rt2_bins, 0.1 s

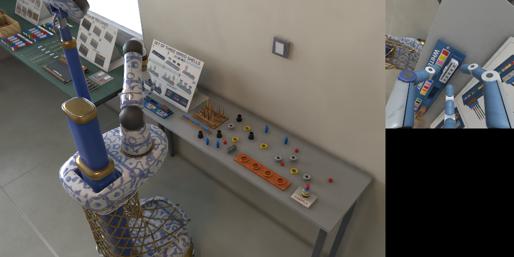R 431 409 829, -8 -1 -100, 100 -1 -8, 47, tips 0 -31 147, 28 16 147, -27 16 147. Base. Camera -623 -1099 2099, 52 55 -66, 70 -72 -4

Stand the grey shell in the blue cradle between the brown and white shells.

0 128 128 129 128 128 128 172 128 128 128 128 128 128 128 128 128 128 128 128
